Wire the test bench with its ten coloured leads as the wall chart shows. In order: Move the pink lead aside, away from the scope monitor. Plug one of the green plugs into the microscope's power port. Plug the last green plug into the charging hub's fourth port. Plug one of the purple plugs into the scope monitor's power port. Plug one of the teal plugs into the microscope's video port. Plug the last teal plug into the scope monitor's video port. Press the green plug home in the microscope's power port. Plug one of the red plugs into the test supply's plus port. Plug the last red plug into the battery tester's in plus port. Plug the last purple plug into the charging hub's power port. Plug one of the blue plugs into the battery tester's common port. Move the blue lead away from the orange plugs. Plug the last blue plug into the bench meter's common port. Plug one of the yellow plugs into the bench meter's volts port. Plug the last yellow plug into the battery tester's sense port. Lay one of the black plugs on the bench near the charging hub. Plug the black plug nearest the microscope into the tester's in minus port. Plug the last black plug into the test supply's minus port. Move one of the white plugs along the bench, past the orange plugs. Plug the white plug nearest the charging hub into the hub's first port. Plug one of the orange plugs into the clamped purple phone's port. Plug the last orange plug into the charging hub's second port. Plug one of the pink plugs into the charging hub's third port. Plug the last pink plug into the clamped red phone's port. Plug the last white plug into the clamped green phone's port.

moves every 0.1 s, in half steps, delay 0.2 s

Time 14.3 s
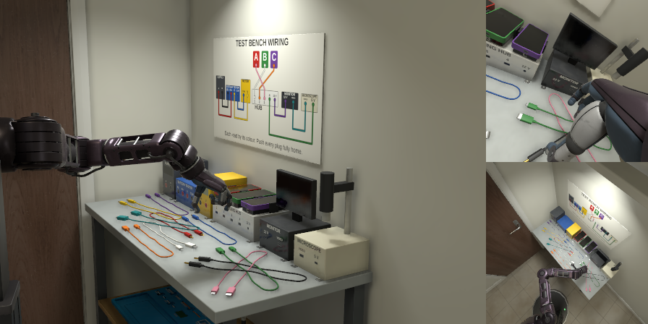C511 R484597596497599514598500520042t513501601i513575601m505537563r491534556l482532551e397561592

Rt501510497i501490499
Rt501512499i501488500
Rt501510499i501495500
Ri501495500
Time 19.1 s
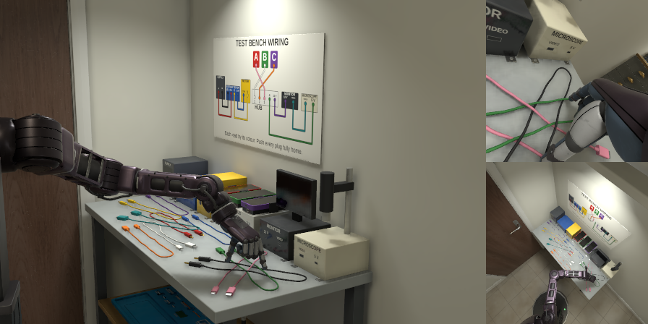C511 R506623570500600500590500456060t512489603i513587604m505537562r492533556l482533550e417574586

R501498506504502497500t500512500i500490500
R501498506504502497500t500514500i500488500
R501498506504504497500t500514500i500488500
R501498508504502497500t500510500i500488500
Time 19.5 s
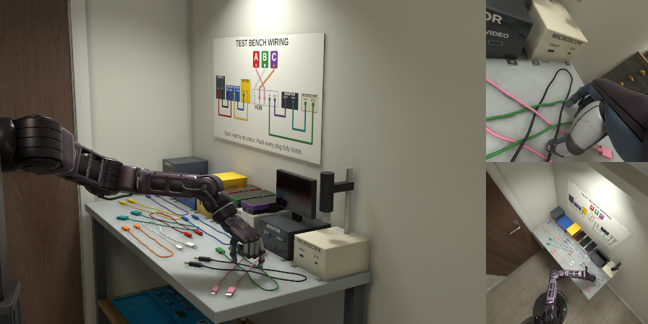C511 R506623571501600502589500455037t513505604i513574605m505537562r492533556l482533550e417573586

R499498508504502499500t500508500i500488500
R499498506506502499500t500503500i500496500
R501498506t500504499i500494498r500500499l500500499
R501498506504502497500t500503500i500496500r500501500l501500500
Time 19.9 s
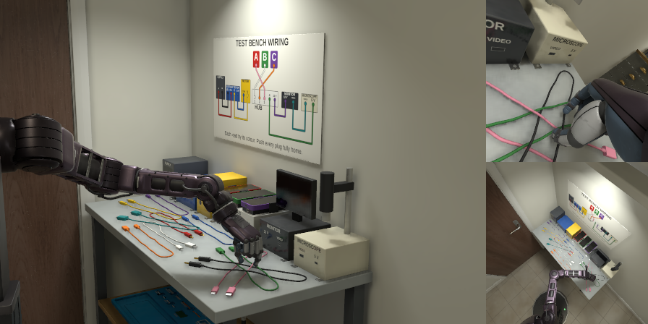C511 R507622573503600504589500454015t513520604i513559606m505537562r492533556l482533550e417573586

R501498506504502497500t500503500
R501498506504502497500t500503501
R501498506504502497500t500504499i500496499
Rt500501500i500500499
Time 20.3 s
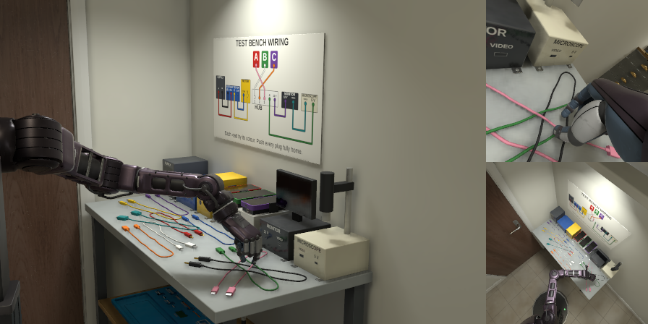C511 R507622575504600507588500452006t513525604i513552606m505537562r492534555l482533550e417573587

Ri500501500
hold
hold
hold
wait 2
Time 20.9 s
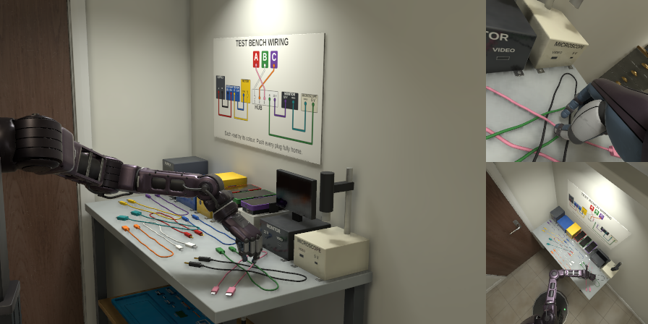C511 R507622576505599509587500451004t513527604i513551605m505537562r492534556l483533550e417573587

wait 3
R498506498
R498512498
R498516500
R500518500
R500518498
R500516498
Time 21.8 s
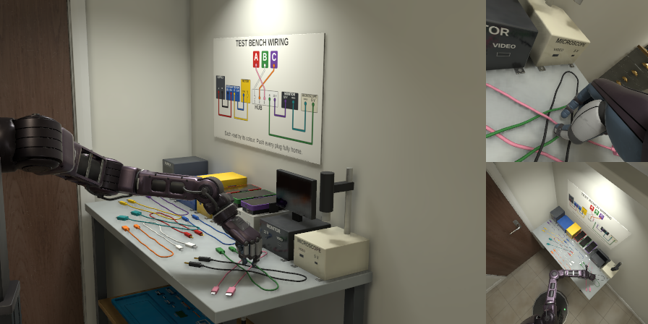C511 R507624576505599509587500451004t513527604i513551605m505537562r492534556l483533550e417574586

R498516498
R498516498
Rt500505500i501495500
R498518500500500502500
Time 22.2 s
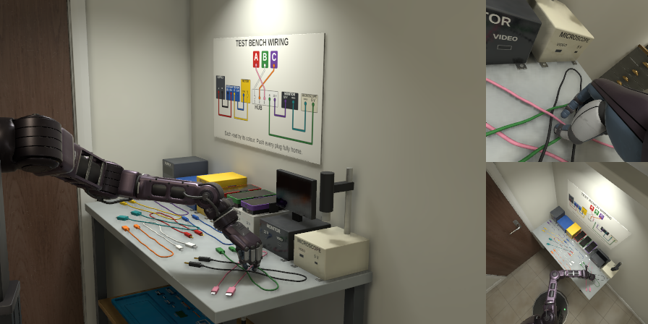C511 R508627576505599509587500451004t513527604i513551605m505537562r492534556l483533550e417576585

Ri500495500
Rt499507499i500493499
R498518500i500494499
Rt500507499
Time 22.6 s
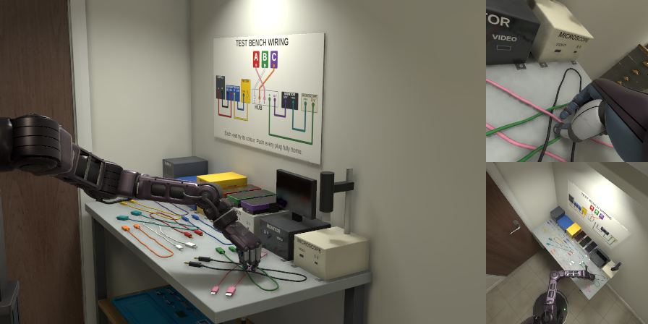C511 R508627576506599509587500451002t513528605i514549606m505537562r492534556l483533550e418576585

Ri501495499
Rt500507499
Ri501495499
Rt499508499
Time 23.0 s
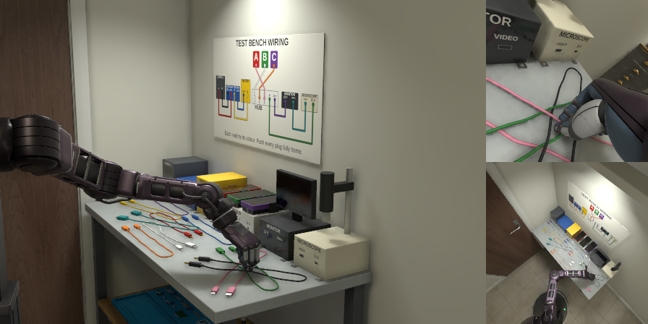C511 R507627576505599510587500451000t513530605i514544606m505537562r492534556l483533550e418576585

Rt499509499
Rt499510499
Ri500496499
Rt500513496i501492497m500500499r500500499l500500499
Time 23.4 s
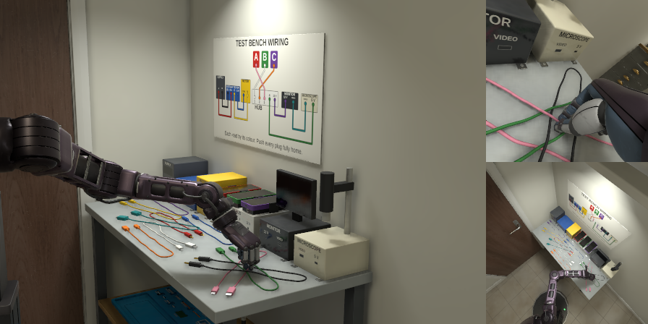C511 R507627576505599510587500451000t513531606i514543606m505537562r492534556l483533550e418576585

Rt500519494i502487495m500500497r500500497l500500498
Rt501521493i503485494
Rt501522493m500500497l500500498
Ri502486494m500500497r500500498l501500498
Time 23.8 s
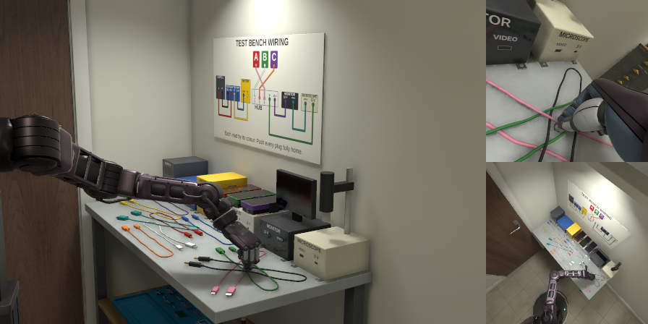C511 R507627576505599510587500451000t514531607i515541605m505537560r492534554l482533549e418575585

Rr500500498
Rm500500497r500500498l500500498
Rr500500498l500500498
Rm500500498r500500498
R500514498t500519494i501490495
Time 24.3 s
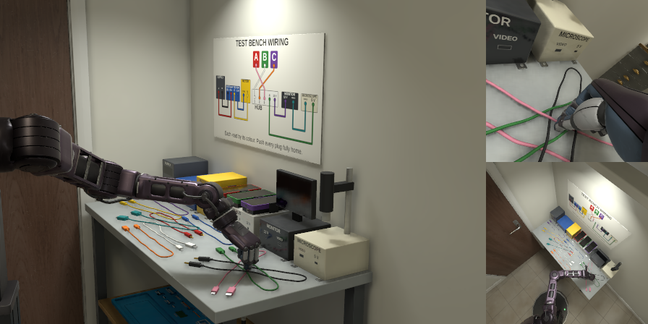C511 R507627576505599510587500451000t514531606i515539604m505537556r492534551l483533546e418576585

R500508498t500509497i500500499m500500503r500500502l500500501
R500502498t498497498i498511501m500499506r500500502l500500503
R500496498t498493498i497515501m500499506r500500505
R497490496t498491498i496515501m500500505
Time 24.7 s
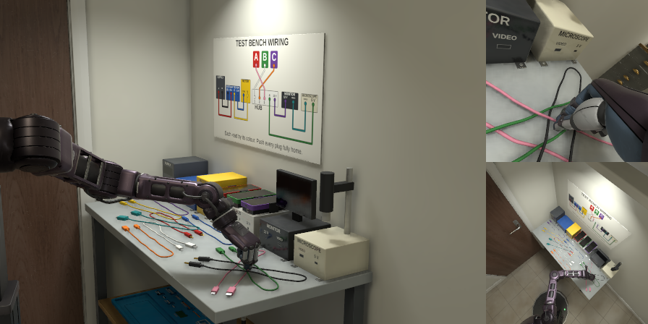C511 R507627575505599509587501451000t515531607i517540604m505537555r492534550l482533545e417575585

R493482497t499493499i498508500m500500502l500500501e497486507
R493480497t500497500i499502500m500501501l500500501
R496482499r500500501l500500501
R498488498t500501500l500500502
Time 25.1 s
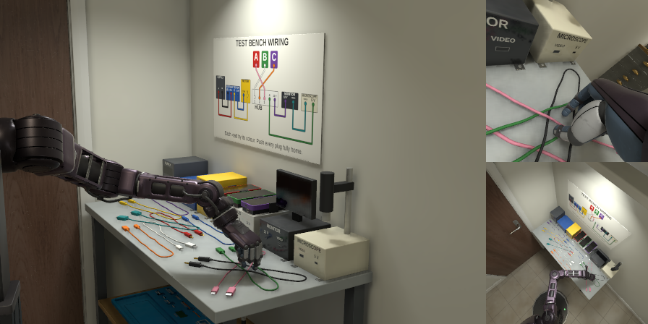C511 R507626575505599509587500451009t512524604i513555605m505536562r492534555l482533548e417574586

Rt500501500
R498496498
hold
hold
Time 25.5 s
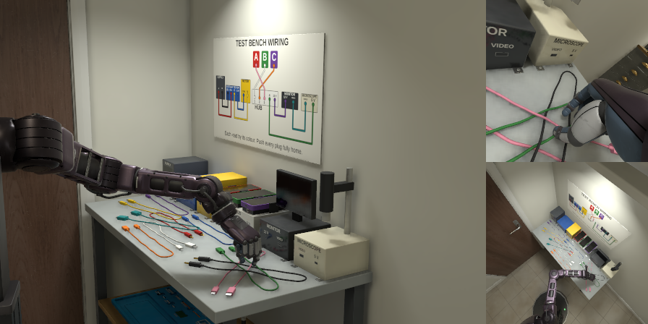C511 R507623575505599509587500451009t513524604i513555605m505537562r492534556l482533550e416573587

R502504502503496504500t500501500i500498500
R505508505505490505500t501505499i501495499m500500499r500500499l500500499
R507510505505488507500t500503500i500497500m500500501r499500500l501500500
R505512503503490508500t500504499i500496499m500500499
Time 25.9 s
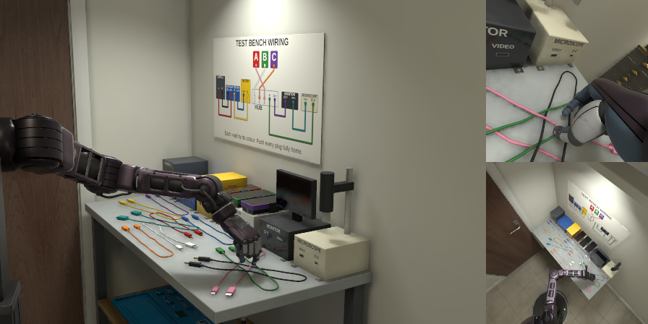C511 R507623575505599509587500452009t513524604i513555605m505537562r492534556l482533550e417572587

R502512502503494506500t500498500i500501500m500500501
R498514502t500503499i500497499m500500499
R498514500500498500500t500498501i500502501m500500501
R498512498t500503500i500497500m500500499r501500499
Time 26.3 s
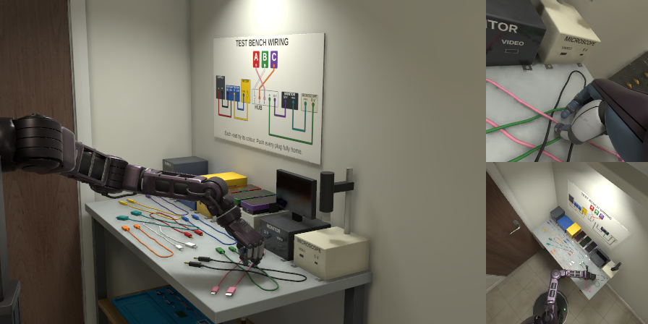C511 R508626577498599512591507458003t513528604i513551605m505537562r491534556l482533550e420572586

Rt500507498i501494498m500500498r501500498l500500498
Rt500499500i500503501m500500501r501500500l499500500
Rt500502501i500499501m500500501r500500501l500500501
hold
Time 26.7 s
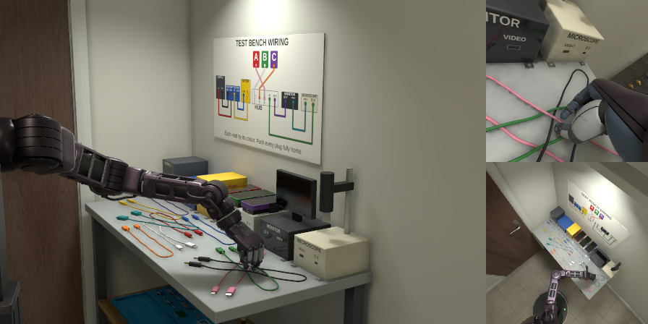C511 R508627576499599512591506459000t513530604i514548604m505537561r492534555l482533550e420573586

Ri500499501
Rt500505500i500498501
Rt500505500i500497501
Rt499506500i500496500
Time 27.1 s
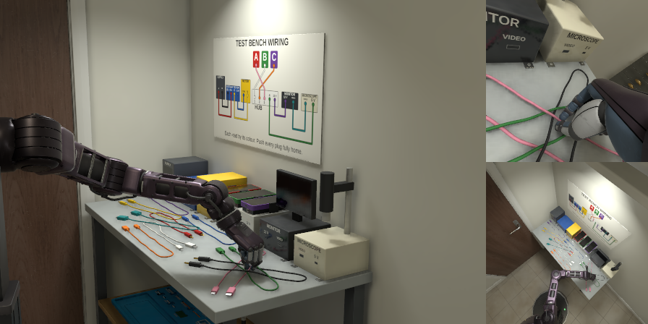C511 R508627576499599512591506459000t513531605i514545605m505537562r492534556l482533550e420573586

Rt500508499i501495498
Ri500497499
Rt501509496i502492497m500500499r500500499l500500499
Rt501513495i502488496m500500497r500500497l500500498
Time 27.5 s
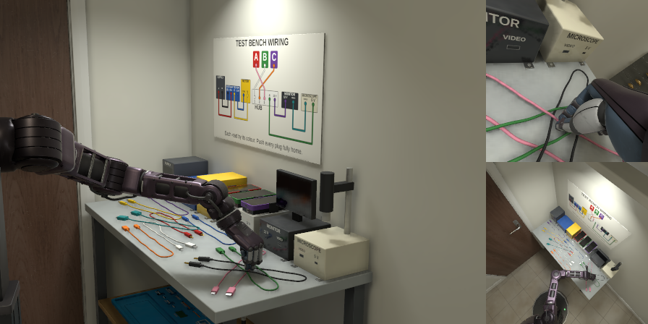C511 R508627576499599512591506459000t512533606i514544606m505537562r492534556l482533550e420573586

Rt501516493i502486494l501500498
Rt501516494m500500497r500500497l501500498
Rm500500497l501500498
Rr500500498l500500498
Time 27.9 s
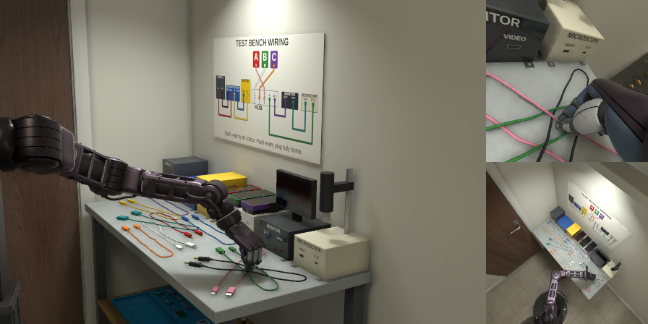C511 R508627576498599512591507459000t513535605i516542605m505537560r492534553l482533549e420573586

Ri496492497m500500497r500500498l500500498
Rr500500498l500500498
Rm500500498r500500498
R500502500500500498500i496492496m500500498r500500498l500500498
R500492502499500496500i497491496l500501498
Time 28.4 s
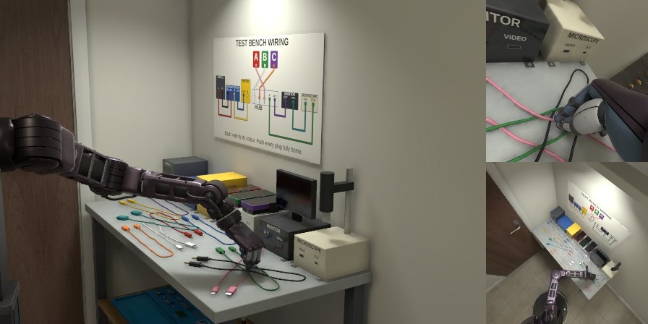C511 R508627577498599513591507459000t512536605i520538604m505537556r492533550l482533546e420573586

R499484504499500494500m500501498r499501499
R499476506501500492500t505511497i500491496
R499472504501500492500t507510498r500501499l500501499
R499472504501500492500t507512497i502491496r500501499
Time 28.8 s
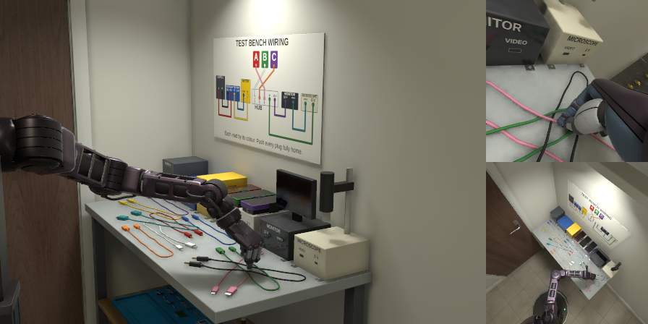C511 R508626577500599512591505459000t507540603i515537603m505537553r492534548l482534544e419573586

R499478504r500501499
Rt506498501i499506502m500499501r500501501l500500501
Rm500498504r500500504l500499503
Rm500498506r500499505l500499505
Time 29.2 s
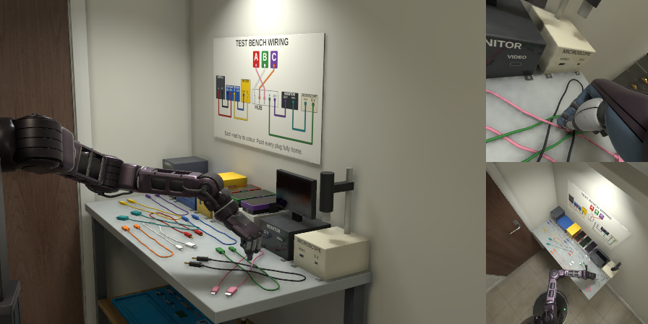C511 R508621578505599513591500459000t506539604i515536603m505538553r492535547l482535543e417572587

Rt506499500i499503501m500499506r500499505l501499505
Rm500500505r500499504
Rt505499500i500503501l500499502
Ri500504501
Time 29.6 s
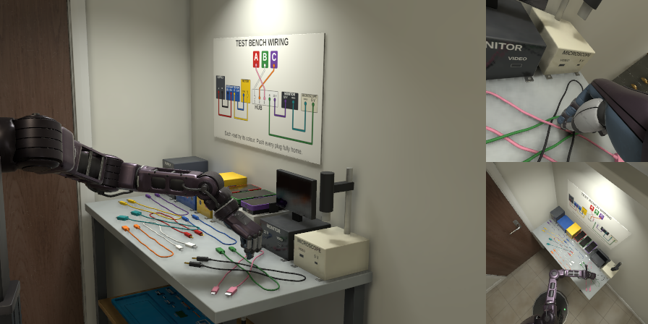C511 R508621579505599513591500459000t507538604i515539604m505536559r492534552l482533547e417572587

Rm500500501r500500501l500500501
Ri500504501
Rt504499501
hold
Ri500505502
Rt504499500
Ri500505502
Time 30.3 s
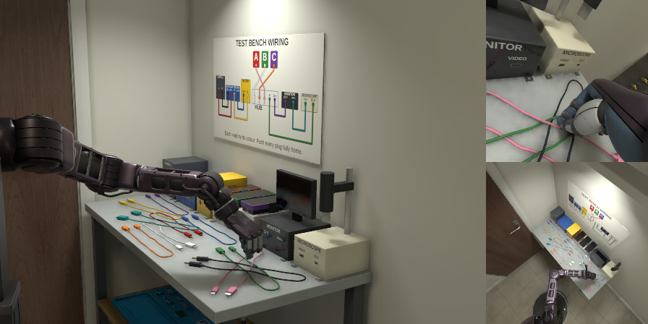C511 R508621579505599513591500459000t507537604i516538604m505536562r492534555l482533550e417572587

hold
Rt504501500i501501500
Rt503502500i501500500m500500499r500500499l500500499
Rt502495502i500509503
Rt500479504i499526505m500501500
Rt501467503i499542501m500500501r500500501
Rt504466500i498540496l500500501
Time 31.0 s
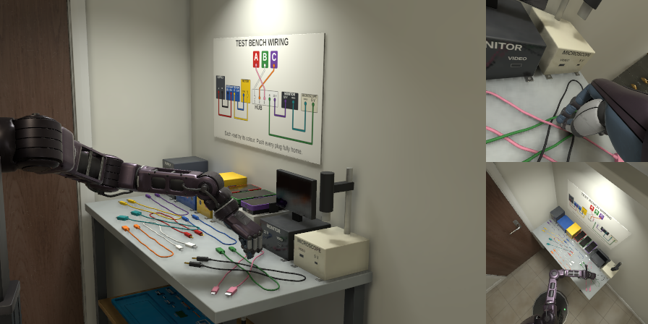C511 R508621579505599513591500459000t508538603i517539604m505536562r492534555l482533549e417572587

Rt503469496
Rt502480496
Rt501489497i499506498
hold
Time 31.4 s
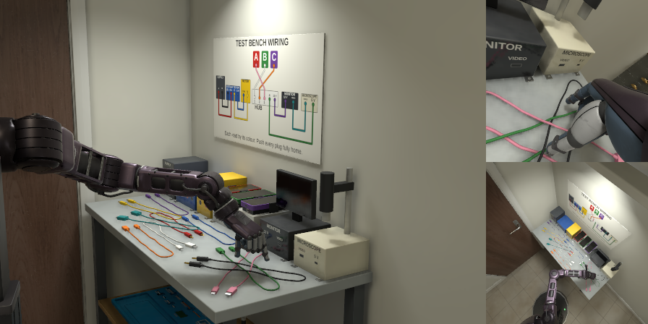C511 R508621579505599513591500459042t510504606i515580607m505536562r492534555l482533550e417572587

Rt501499500i499503499
R500498500t501507501i499494501
R500498502t501513499i499488496
R501500504502500498500t500515492i499489494
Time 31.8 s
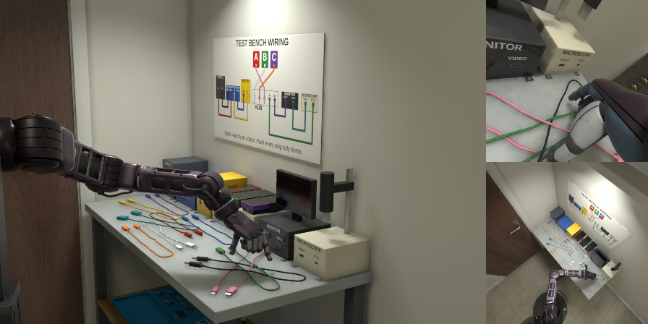C511 R508621579505599513591500459061t512489603i514589604m505536562r492534555l482533550e417572587

R501500506t500513487i500488486
R499500506502498500500t500510489i500490490
R499498506502498500500t501511494i501490494
R501500506t501511498i501490499
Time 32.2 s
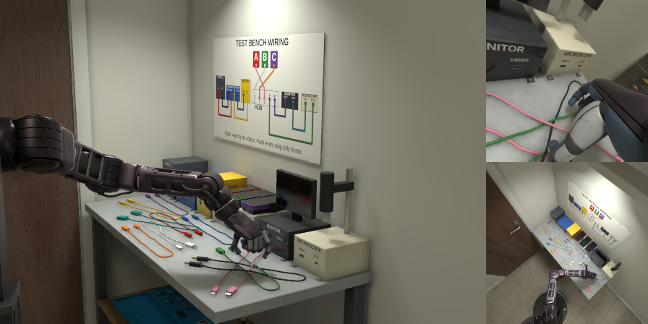C511 R509621580506599513591500459036t513506597i513573598m505536562r492534555l482533550e417572587

R501500506502498498500t502512499i502488500
R501500506t501509499i501489500
R499498506502498500500i501495500
R499498506i500497500
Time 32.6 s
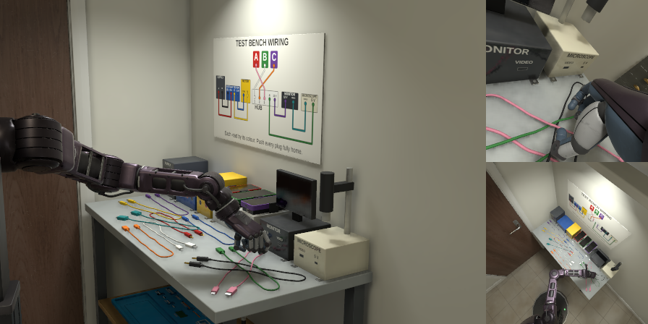C511 R509621581506599514592500460019t514517591i514561592m505536562r492534555l482533550e417572587

R501500506504500499500
R501500506t500497499i501495498m500500499r500500499l500500499
R501500506502498498500t500501501i500499500m500500501r499500500l501500500
R499498506t500501500i500498499m500501500
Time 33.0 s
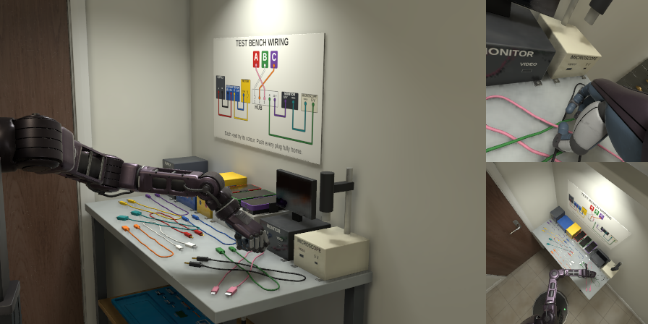C511 R509621583506599516592500461007t514525590i515553592m505536562r492534555l482533550e417572587

R499500506502498500500t500505499i500496499m500500498r500500499l500500499
R499500506t500500499i500499500m499500500r501500500l500500501
R501500506502498500500t500503499i500498499m500500499r500500499l500500499
R501498506502498498500t500501501i499503501m500500501r500500501l500500501
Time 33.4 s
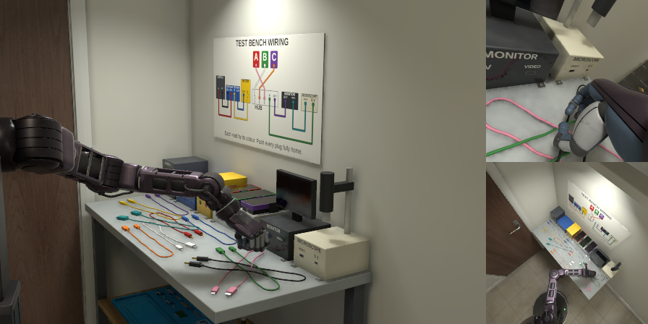C511 R510621585507598517593500462005t514526590i515550591m505537562r491534555l482533550e417572587

R501498506t500501501m500500501
R501500508502498500500
R505504515i500501500
R510508523502500500500
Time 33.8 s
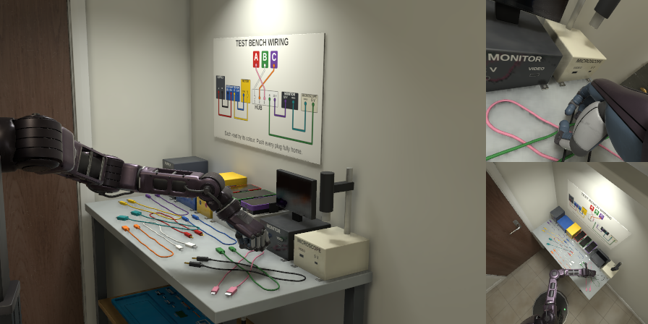C511 R510622586508598518593500463003t514527590i515550591m505536561r492533555l482533550e417572587

R511508527502500498500
R510506525
R510506521
R512508520
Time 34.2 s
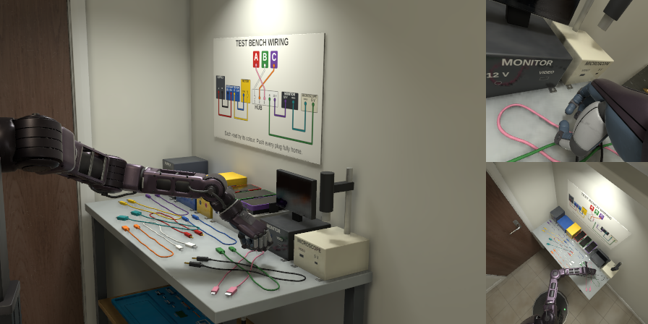C511 R512623591508598519593500464004t514527590i515552591m505536562r492534556l482533550e419572586

R512510520
R510510521
R508512521
R507514519
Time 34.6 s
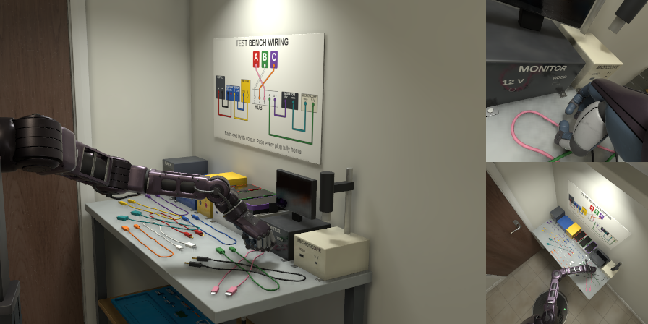C511 R515625595508598519593500464004t514527590i515552591m505536562r492534556l482533550e422573585

R504518513
R503522508
R501520504
R500516500
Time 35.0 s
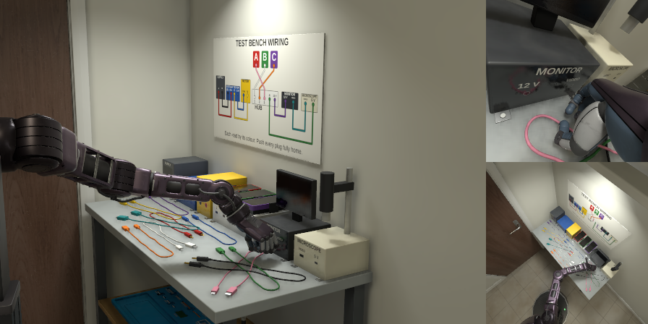C511 R516629599508598519593499464004t514527590i515552591m505536562r492534556l482533550e425574584

R498508498
hold
hold
Rt499503501i500496501
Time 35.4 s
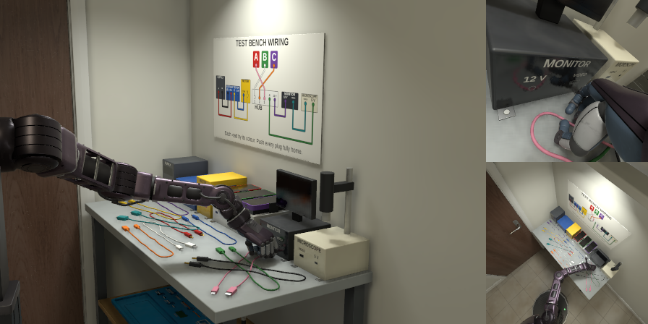C511 R517631600508598519593499464003t515528590i515551591m505536562r492533556l482533550e426576582

hold
Ri500496501
R498508500t500503501i501496501
Ri501496501
Rt500503501i500496500
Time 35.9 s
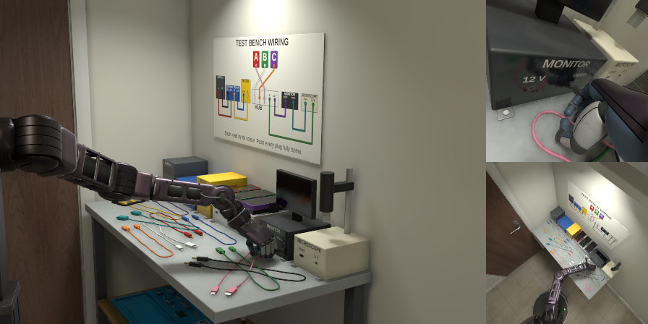C511 R517631600508598519593499464000t515530590i515548591m505536562r492534556l482533550e426576582

Rt500503501i500496500
R498508500i500496499
Rt500501501i500498500
Rt500502499i500497498r500500499l500500499
Rt501505497i502494496m500500498r500500498l501500498
Rt501508496i502491495m500500497r500500497
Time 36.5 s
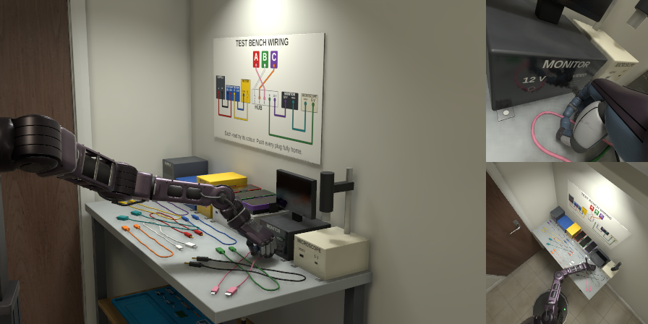C511 R517631600509598519593499464000t515532590i516545592m505536562r492533556l482533550e427576582

Ri501492496l501500498
Rm500500497r500500498l501500498
Rr500500498
Rm500500497r500500498l500500498
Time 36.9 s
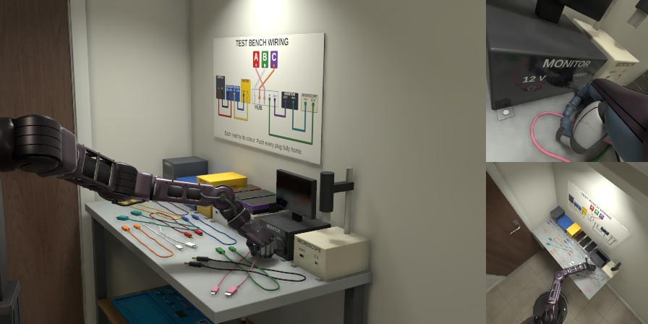C511 R517631600508598519593499464000t515532589i516544591m505536560r492533553l482533548e427576582

Rr500500498l500500498
Rm500500497r500500498l500500498
R496502501r500500498l500500498
R495494497m500500498r500501498l500501498
R493486493498502502500m500501498
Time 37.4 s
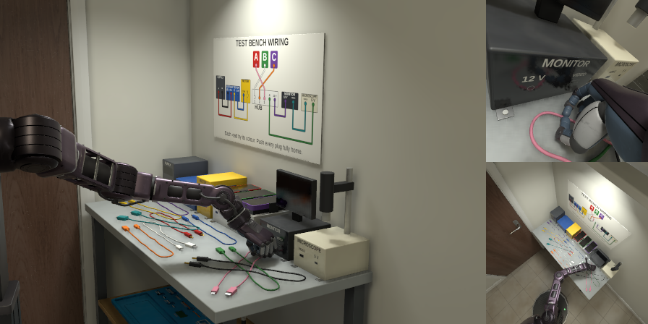C511 R517631600508598519593499464000t516532589i518544591m505536555r492533550l482533545e427576582

R490476489i500492495e492482512
R489468486498502500500t500505498i499494497r500501499l500501499
R489464486498502500500t500503499i500496498
R489464484496504501500m500500501r499501500l500501500
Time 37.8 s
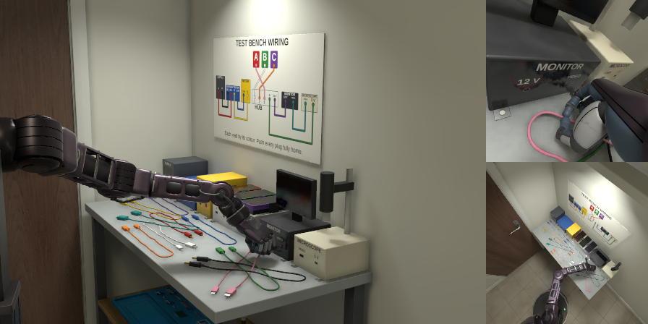C511 R516628598508598519593500463000t515532590i516544592m505537553r492534548l482534543e425574584

R491466483l500500501
R492474487498502502500t500504498m500500502
hold
R498496498
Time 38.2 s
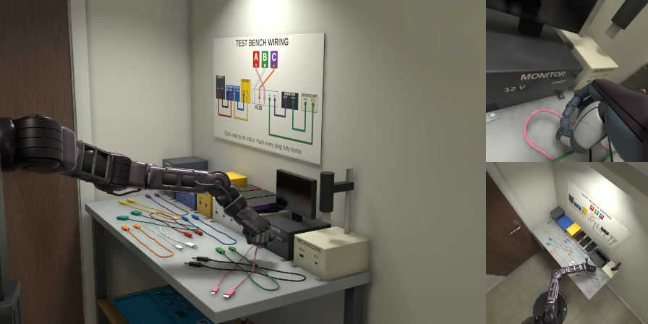C511 R514621595507598517592500461000t515532590i516544592m505537554r491535548l482535543e422571586

hold
hold
R490480489501500496500r500500501
R483460481503502493500
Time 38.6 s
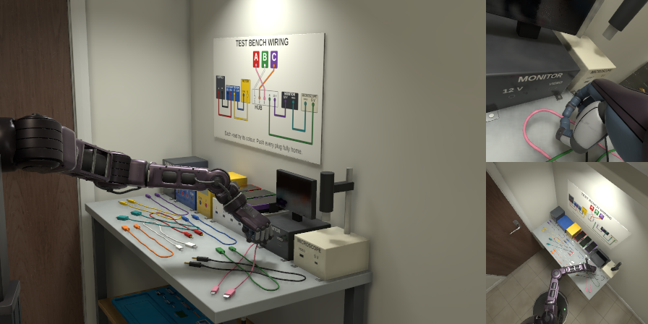C511 R514621595507598516592500461000t515532590i516544592m505537555r491535548l482535544e422570587

R478450477505502491500
R478450477505502491500t500505498i500495497r500501500
R481450481503502493500t500506497i500494496m500500499r500501499
R483448483503502493500i501493496
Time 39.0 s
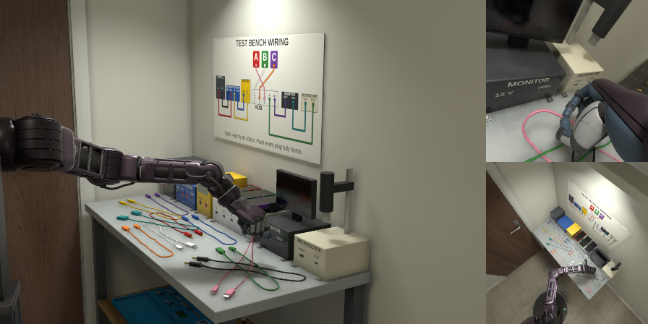C511 R511613592512598519592497460000t515532590i516544592m505537555r491535549l482535544e417568589

R486446486503500493500t501504498i501496497m500500499r500500499l500500499
R487446486501500494500e485474509
R490444489501500494500l501500500e487472508
R492446491501502494500m500500501r500500501e491474508
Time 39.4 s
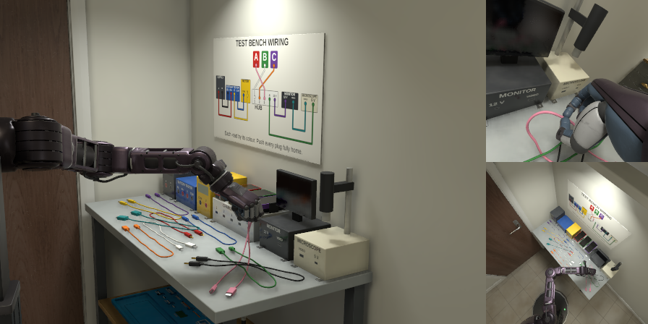C511 R508602589517596521591493459000t515532590i516544592m505537554r491536548l481535543e412564591

R495444495501502494500
R495444497499500494500l500500501
R497442496499500494500
R497442496499500494500i501495498
